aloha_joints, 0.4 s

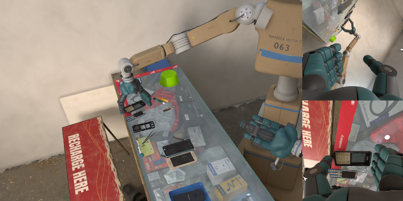R joints 27 61 37 -126 86 -8, 419 -758 23, -1 1 -100, -87 49 1, 135, tips 0 -82 181, 43 79 183, 14 79 183, -14 79 183, -43 79 183. L joints 42 5 55 98 -95 141, 554 -71 212, -25 -97 -1, 71 -19 68, 69, tips 0 49 180, 43 -46 183, 14 -46 183, -14 -46 183, -43 -46 183. Torso joints 543. Camera 1428 85 1037, -65 -46 -61, -50 86 -12
[0.739, 0.083, 0.956, 1.710, -1.665, 2.467, 0.44, 0.000, 0.049, 0.180, 0.043, -0.046, 0.183, 0.014, -0.046, 0.183, -0.014, -0.046, 0.183, -0.043, -0.046, 0.183, 0.464, 1.072, 0.650, -2.191, 1.502, -0.131, 0.86, 0.000, -0.082, 0.181, 0.043, 0.079, 0.183, 0.014, 0.079, 0.183, -0.014, 0.079, 0.183, -0.043, 0.079, 0.183, 0.543]

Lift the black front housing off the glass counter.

[0.740, 0.083, 0.955, 1.710, -1.665, 2.466, 0.44, 0.000, 0.049, 0.180, 0.043, -0.046, 0.183, 0.014, -0.046, 0.183, -0.014, -0.046, 0.183, -0.043, -0.046, 0.183, 0.462, 1.070, 0.649, -2.190, 1.496, -0.131, 0.80, 0.000, -0.076, 0.181, 0.043, 0.073, 0.184, 0.014, 0.073, 0.184, -0.014, 0.073, 0.184, -0.043, 0.073, 0.184, 0.543]
